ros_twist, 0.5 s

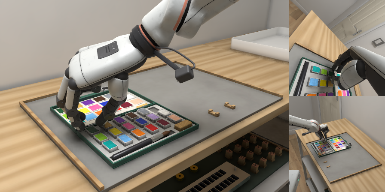R 370 474 49, 33 18 -93, -8 98 16, 20, tips 22 45 176, 35 88 179, 9 86 177, -14 59 84, -31 58 76. Base. Camera -175 458 339, 90 -17 -41, -19 -98 -1

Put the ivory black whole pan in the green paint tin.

twist: {linear: {x: 0.000, y: -0.001, z: 0.025}, angular: {x: 0.00, y: 0.00, z: 0.00}}
gripper: {position: 0.021}
thumb: {thumb_x: 0.000, thumb_y: 0.000, thumb_z: 0.000}
index: {index_x: -0.002, index_y: 0.000, index_z: 0.000}
middle: {middle_x: 0.000, middle_y: 0.004, middle_z: 0.002}
ring: {ring_x: -0.002, ring_y: -0.002, ring_z: 0.014}
little: {little_x: 0.000, little_y: -0.005, little_z: 0.015}
cmd_vel: {linear: {x: 0.000, y: 0.000}, angular: {z: 0.000}}
